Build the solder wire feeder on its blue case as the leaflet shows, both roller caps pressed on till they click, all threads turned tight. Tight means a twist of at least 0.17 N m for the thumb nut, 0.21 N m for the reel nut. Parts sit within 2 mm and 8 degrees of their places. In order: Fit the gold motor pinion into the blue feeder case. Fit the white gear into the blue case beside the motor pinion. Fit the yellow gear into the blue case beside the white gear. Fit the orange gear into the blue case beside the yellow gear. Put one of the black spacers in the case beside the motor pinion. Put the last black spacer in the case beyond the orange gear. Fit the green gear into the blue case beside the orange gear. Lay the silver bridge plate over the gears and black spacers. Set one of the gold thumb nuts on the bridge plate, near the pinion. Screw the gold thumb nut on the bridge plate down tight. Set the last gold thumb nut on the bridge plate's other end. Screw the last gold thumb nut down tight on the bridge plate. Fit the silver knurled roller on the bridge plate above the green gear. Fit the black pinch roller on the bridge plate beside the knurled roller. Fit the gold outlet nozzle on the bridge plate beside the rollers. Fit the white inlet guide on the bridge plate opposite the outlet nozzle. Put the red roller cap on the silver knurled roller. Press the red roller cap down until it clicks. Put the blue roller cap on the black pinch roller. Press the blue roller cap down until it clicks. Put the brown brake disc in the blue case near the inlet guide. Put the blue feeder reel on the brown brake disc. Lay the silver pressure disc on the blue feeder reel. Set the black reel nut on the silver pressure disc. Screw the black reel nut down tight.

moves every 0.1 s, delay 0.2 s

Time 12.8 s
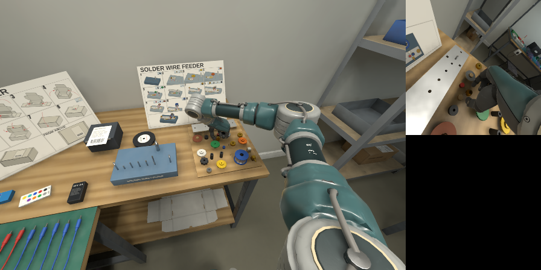C544 R518630380500600500598500520018t515524624i515570626m506544574r490540566l479539559e561567330 E469544

R499504498
R500499499
R500499499
hold
hold
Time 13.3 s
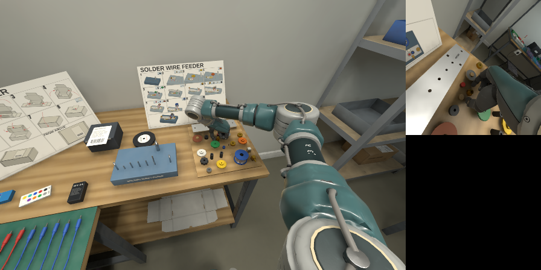C544 R519632380500600500598500520018t515524624i515570626m506544574r490540566l479539559e561568330 E469544

hold
Ri500500499
hold
R498498499
R497496499
R497496499
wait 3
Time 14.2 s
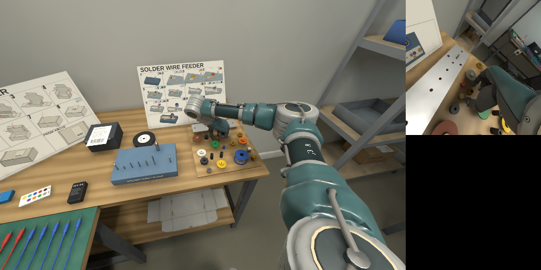C544 R518631380500600500598500520018t515524624i515570625m506544574r490540566l478539559e561567330 E469544

Rt500504500i500497500
hold
Rt500504500
Rt500504500i500497500
hold
Rt500503500i500497500
Rt500503500i500497500
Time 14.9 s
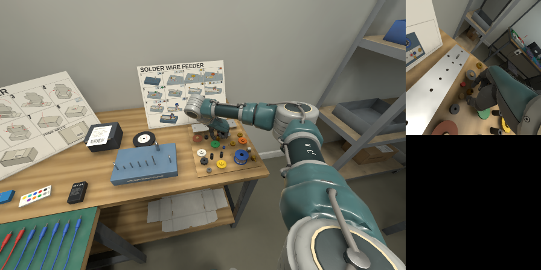C544 R518631380500600500598500520012t515528624i515567625m506544574r490540566l479539559e560567330 E469544

Rt500503500
Rt500503500i500497500
Rt500503500i500497500
Rt500503500i500497500
Rt500504500i500497500
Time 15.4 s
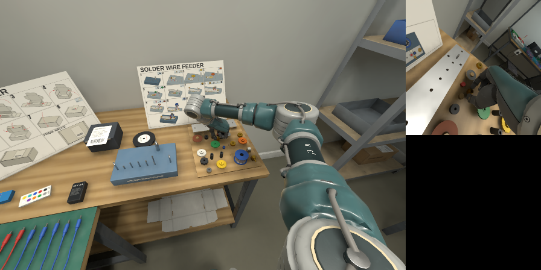C544 R518631380500600500598500520005t515533624i515562625m506544574r490540566l478539559e560567330 E469544

Rt500504500i500496500
Rt500502499i500498499
Rt501508497i501492497m500500498r500500498l500501498
Rt501514495i502487495m500500497r500500497l501500497
Rt501514495i502487495m500500497r500500497l501501497
Ri502487495m500500497r500500497l501501497
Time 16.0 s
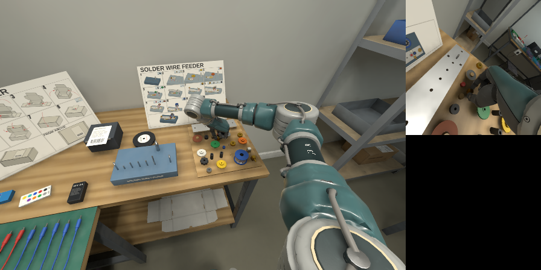C544 R518631380500600500598500520000t515536624i516559625m506544574r490540565l478539559e560567330 E469544

R499495498m500500497r500500497
R498486498m500500497r500500497l500500498
R491479494500498500500m500500497r500500497l500500498
R478476488500494500500e493484504
R466478482500491500500m500500497r500501498l500501498e485476507
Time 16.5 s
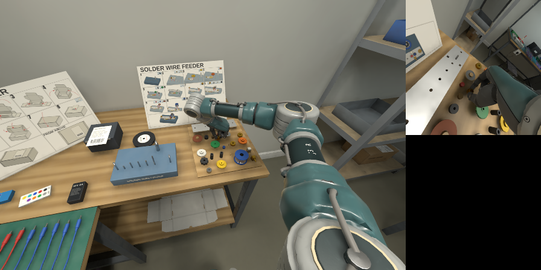C544 R517628380500600500598500520000t515537624i516558625m507544569r490540560l479540555e561567330 E469544

R458485478500489500500e478474508
R455491476500488500500m500500497r500501498l500501498
R454493475500488500500
R454495475499488500500
R454495475500488500500m500501498r499502499
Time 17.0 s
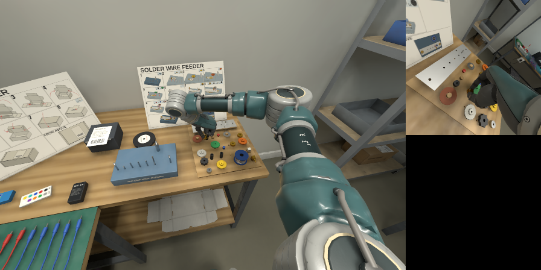C544 R500620371500600501593500536000t515537624i516558625m507544565r490541557l478541552e552558334 E469544

R454494475500488500500
R454493475500488501500
R454494475500488501500
R454494475500487500500
R454494475500487500500
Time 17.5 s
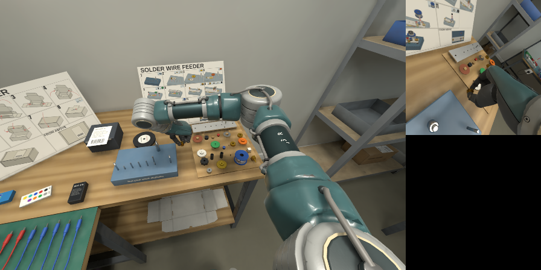C544 R475617359500600500583500556000t515537624i516558625m507545562r490543556l478541551e535559336 E469544

R454494475500488500500
R454494475500488500500
R454494475500488500500
R455494475500488501500
R457495476500488501500
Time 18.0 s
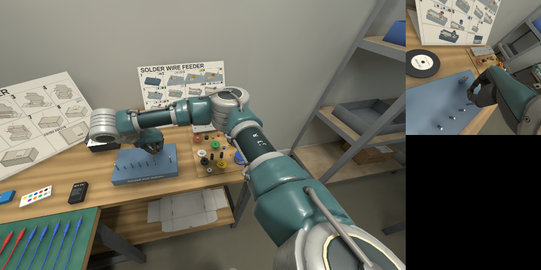C544 R451614346500600500568500573000t515537624i516558625m507545562r490543556l478541551e515559334 E469544

R462496479500489501500
R469498483500491500500
R478501487501494500500
R487505492
R495507496500499501500
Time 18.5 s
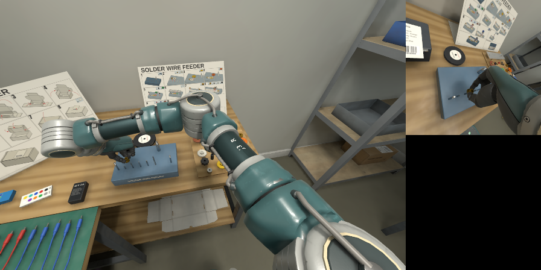C544 R429612335500600499552501586000t515537624i516558625m507545562r490543556l478541551e497559328 E469544

Re492451494
Re491437492
hold
hold
hold
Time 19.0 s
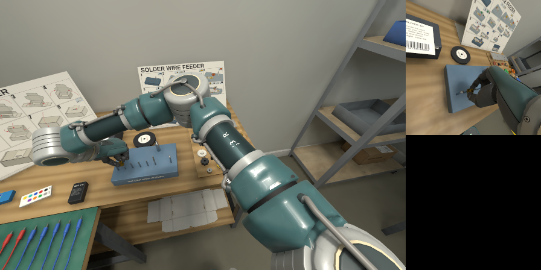C544 R426614333499600500549500587000t515537624i516558625m507545562r490543556l478541551e493544325 E469544

R500500500
hold
R500501500
R500502502
R500503503
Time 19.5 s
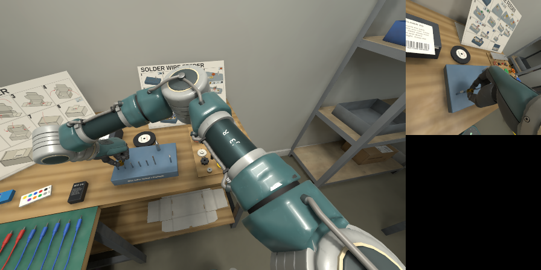C544 R426614333499600500549501587000t515537624i516558625m507545562r490543556l478541551e492543325 E469544

R500504501
R500504499
R500504499
R500504499
R499504499
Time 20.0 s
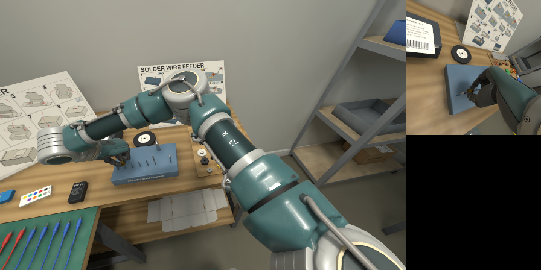C544 R426616334499600499549501587000t515537624i516558625m507545562r490543556l478541551e492545325 E469544

R499503499
R500503499
R500502499
R500502499
R500503498
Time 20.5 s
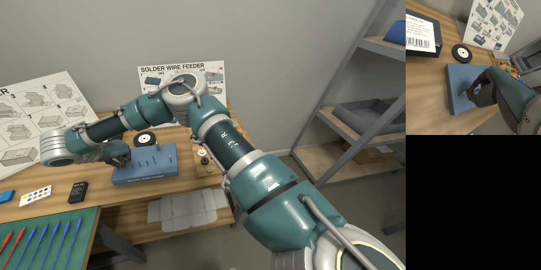C544 R426618335499600500549501587000t515537624i516558625m507545562r490543556l478541551e492546325 E469544

R500504498
R500504499
R500504499
R500504499
R500504499
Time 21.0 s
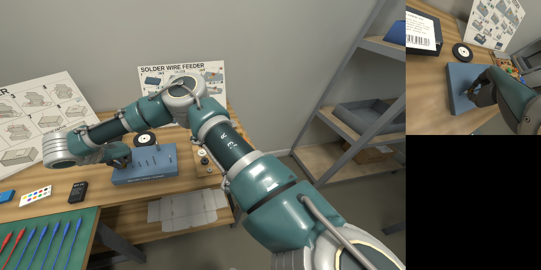C544 R426620335499600500549501587000t515537624i516558625m507545562r490543556l478541551e492547325 E469544

R500504499
R500503499t502513495
R500502499
hold
hold
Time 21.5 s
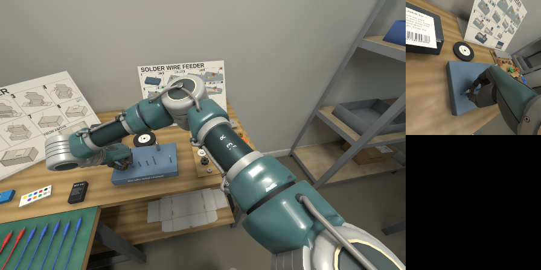C544 R426622335499600500549501587000t515537624i516558625m507545562r490543556l478541551e492548325 E469544

hold
Rt501509497i501493498m500500501
Rt500493502i499510503m500500502r500500501
Rt499470503i498528503m500500504r500499502l500499501
Rt499463502i498537500m499499509r500498506l501498505
Rt500460497i500534496m499499505r500498508
R500500498i501521496m500500506l501499506
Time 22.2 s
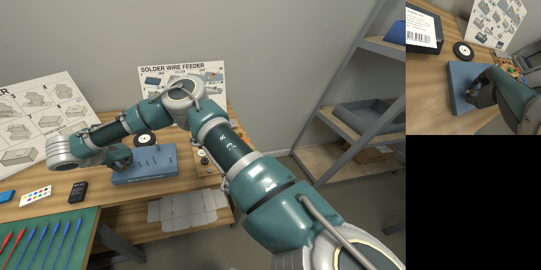C544 R426623335499600500549501587027t515520627i514578628m507545566r490542558l478541552e492549325 E469544

Rm500499504r500500504
hold
Rl500500502
R500498499t500508501i500497501l500500501
R502490499t500514502i500492502
R505480501t500514500i500489502
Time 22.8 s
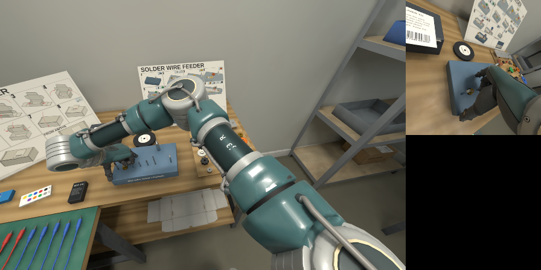C544 R426623335499600500549501587071t515488623i515606624m506543574r490540566l479539559e492549325 E469544

R516473505t500512493i500488499
R529471509500499500500t500512486i500489494e529479511
R540475513t500511484i500490488e541480514
R546481515500499499500t501509489i501489484e547485514
R549489516500498499500t501512495i501490489e549489512
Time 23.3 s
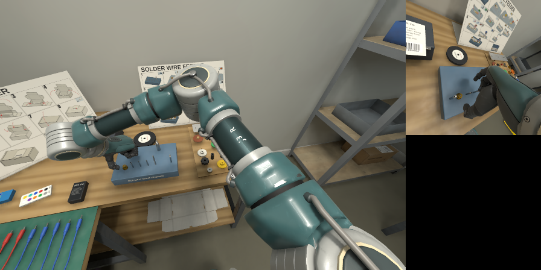C544 R433613337499600500549501587041t515509618i515588623m506543574r490540566l479539559e500542328 E469544

R549495516i501490494e551494510
R549499516500499499500t500504499i501490499e550497507
R550503516500499499500i501495500e551500504
R549506516500498500500t500499500i500497500e552502501
R549509515
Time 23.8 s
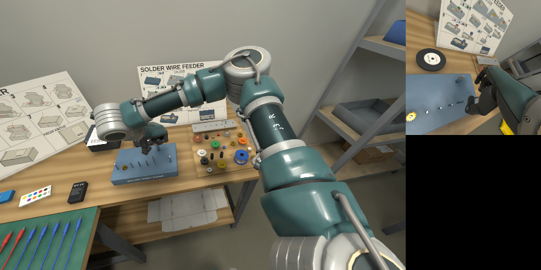C544 R459607346500600500547500588018t517524607i517571608m506543574r490540566l479539559e526536334 E469544

R546516515500499499500t501502500
R543524514500499499500t501503499i501495499m500500499r500500499l500500499
R540528513t500502500i500499500m500501500r500499500l501500500e537514494
R537527512501499500500t500502499i500498499r500499500e533513493
R531523509t500501500i500502500m500500501r500500501l500500501e527511493
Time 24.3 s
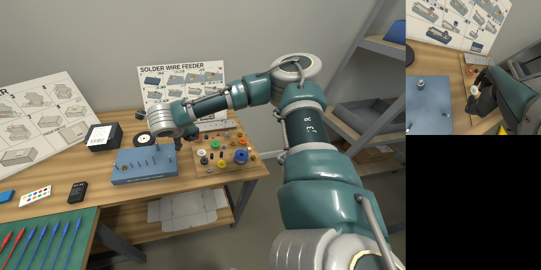C544 R484615354500600499544501590015t517525606i517567608m506543574r490540566l479539559e552541333 E469544

R523521506500499500500i500501500
R513516504
R505511502
R502506499
hold
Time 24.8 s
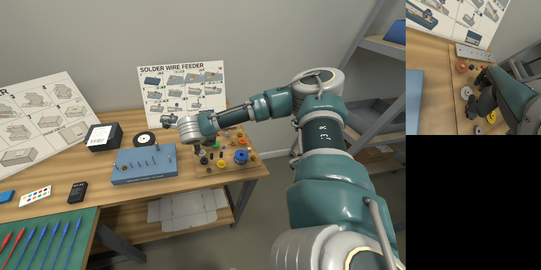C544 R498627359500600499543501591014t517527606i517567607m506543574r490540566l478539560e564546329 E469544

R500499499
hold
hold
hold
R499508498
R499515497501500499500
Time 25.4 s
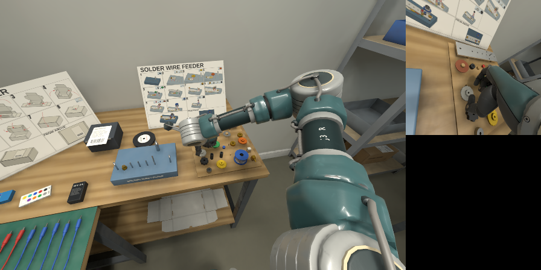C544 R499629359500600499543501590014t517527606i517567607m506543574r490540566l478539560e564547329 E469544

R499515498
R499510499
R500505499
hold
R500500498
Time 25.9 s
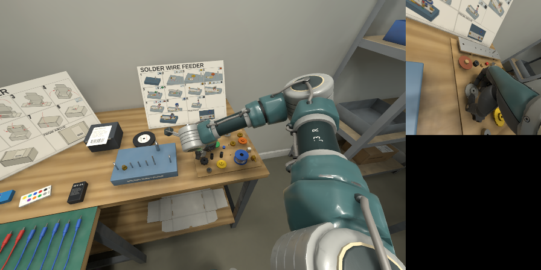C544 R499635359501600500543500590014t517527606i517567607m506543574r490540566l478539560e562550331 E469544

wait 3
Rt500505500i500496500
hold
Ri500496500
Ri500496500
Rt500499501i500496501
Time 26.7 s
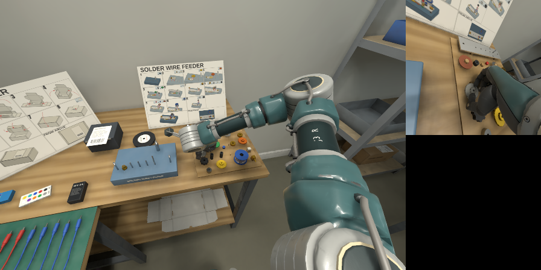C544 R499635359501600500543500590008t517531606i518564607m506543574r490540566l478539560e562550331 E469544

Rt500496500i500496500
Ri500495500
Ri500495500
Ri500495500
Ri500495500
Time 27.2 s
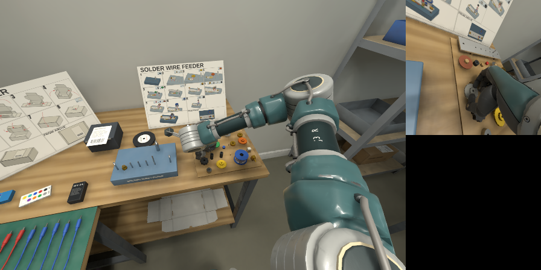C544 R499635359501600500543500590008t517528606i518558607m506543574r490540566l478539560e562550331 E469544

Ri500495500
Rt500502500i500499499r500500499
Rt501506499i501498498m500500498r500500497l501500498
Rt501508497i501495496m500500497
Rm500500497r500500497l501500497
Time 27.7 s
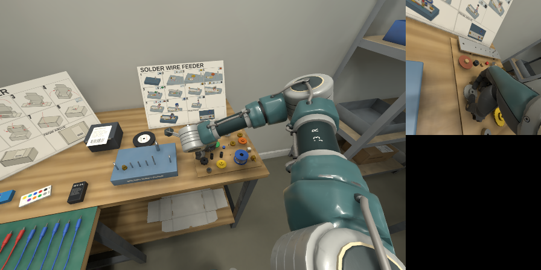C544 R499635359501600500543500590006t517528606i519555608m506543574r490540566l478539560e562550331 E469544

Ri501492496m500500497r500500497
R499495499m500500497r500500497l501500497
R498486499t499503497m500500497r500500497e501492499
R492478496500497500500
R481475492500491500500i502491495m500500497r500501497l500500498
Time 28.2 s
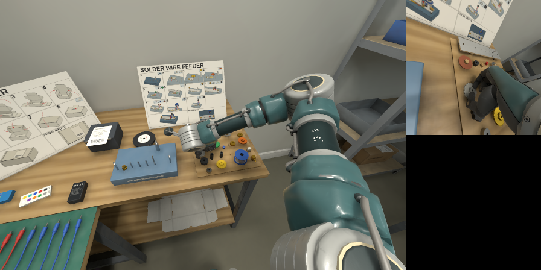C544 R499634359501600500543500590003t519532606i518557608m506543569r490540561l479539555e562550330 E469544

R472475489500486500500
R466476488500483500500m500500497r500501498l500501498
R463477486500482500500e485486503
R463476486500482500500m500501498r500501498l500501499e483484502
R463478486500482500500e484487502
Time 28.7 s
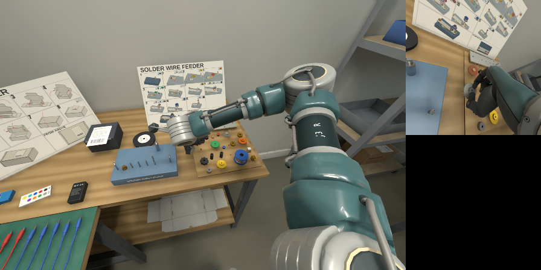C544 R486621355501600500522500598003t518532606i519557608m506543565r490541558l479540553e559544331 E469544

R463481486500482500500e482490502
R463486486500482500500m500501499r499502499l500501499e482493503
R463492486500482501500e482497503
R464496487500482501500e481496502
R464497487500482500500
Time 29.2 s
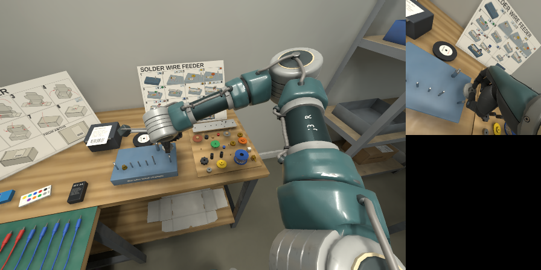C544 R466611348501600500489500599004t518532606i519557608m506545563r490543556l478541551e549537333 E469544

R463497486500482500500
R463499486500482500500
R465503486500482500500
R466507487500483501500e478504501
R469509488500485501500
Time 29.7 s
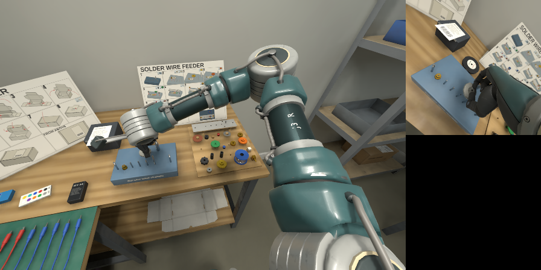C544 R447611341501600500456500590004t518532606i519557608m506545563r490543556l478541551e537536334 E469544

R475509490500488501500
R482508493500491501500
R490506495500495500500t498502498i501491494
R495503497500498500500
R498501498
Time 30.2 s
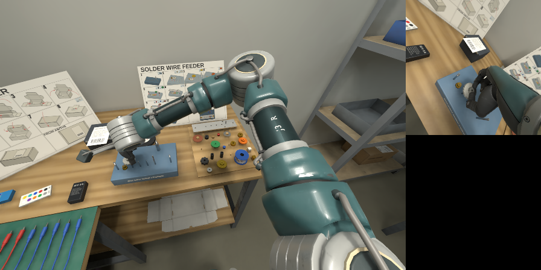C544 R433615337501600500437500578004t518532606i519557608m506545563r490543556l478541551e527539334 E469544

hold
R500500499
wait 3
R501500499
R502501500
R502502500
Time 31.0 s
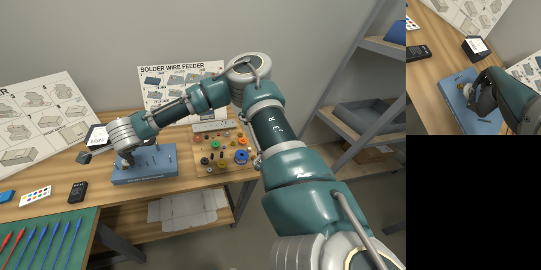C544 R433616337501600500436501577004t517532607i519556608m506545563r490543556l478541551e526540334 E469544

R501503500
R500503499
R500503499
R500503498
R500503498
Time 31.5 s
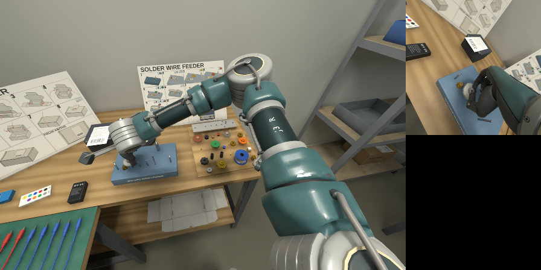C544 R433617337501600500436501577004t517532607i519556608m506545563r490543556l478541551e526541335 E469544

R500504498
R500505499
R500507499
R500499499t499503498i502492497
R500499498
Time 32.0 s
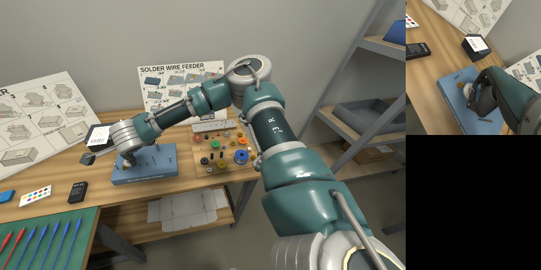C544 R433618337500600500436500577004t517532606i519556607m506545563r490543556l478541551e526541335 E469544

hold
hold
hold
Ri500492494
hold
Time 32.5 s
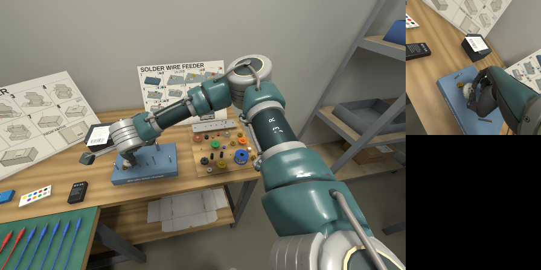C544 R433618337500600500436500577004t517532606i520556608m506545563r490543556l478541551e526541335 E469544

R499500499
hold
R499499500
hold
R499500500
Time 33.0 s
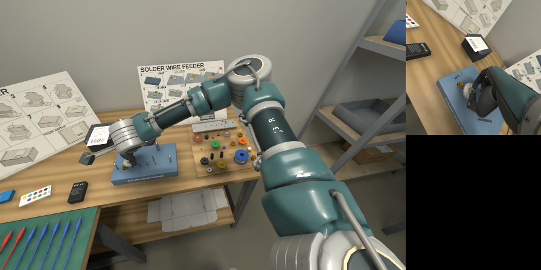C544 R433618337501600500436501577004t517532606i519556608m506545563r490543556l478541551e526541335 E469544

R500501499
R500502499
R500503499
R500504499
R500506499i501492496
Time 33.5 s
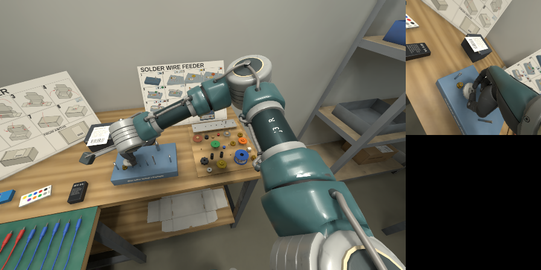C544 R433618338500600500436500577004t517532606i519556608m506545563r490543556l478541551e526541335 E469544

R500508499
R500500499
hold
R499499498
hold
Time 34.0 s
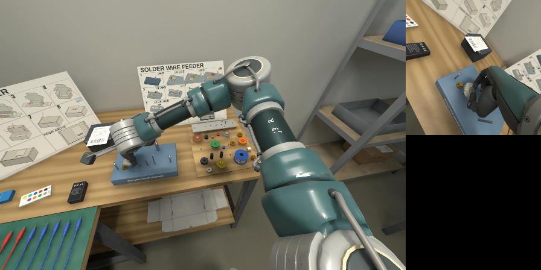C544 R433618338500600500436501577004t516532606i518557608m506545563r490543556l478541551e526542335 E469544

hold
hold
R500500498
R500499498
R500499498
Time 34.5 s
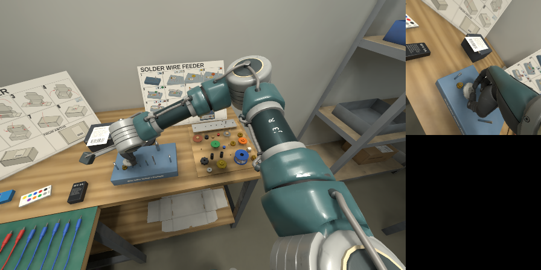C544 R433618338500600500436501577003t516532606i519556608m506545563r490543556l478541551e526542335 E469544

R500499498
R500499498
R500500498
hold
R500502499
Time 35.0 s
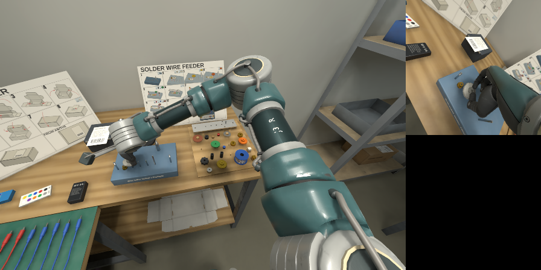C544 R433618337501600500436501577003t516532606i519556608m506545563r490543556l478541551e526542335 E469544

R500503499
R500504499
R500505499
R500507499
R500500499
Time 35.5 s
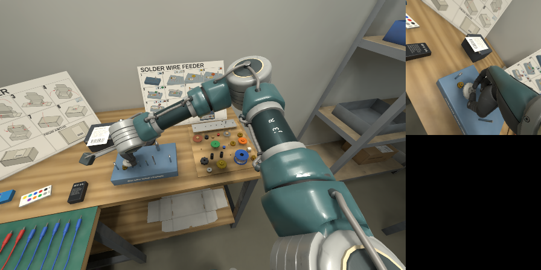C544 R433618337500600500436500577004t516532606i519556608m506545563r490543556l478541551e526542335 E469544

hold
Rt501503498i502492496
hold
hold
hold
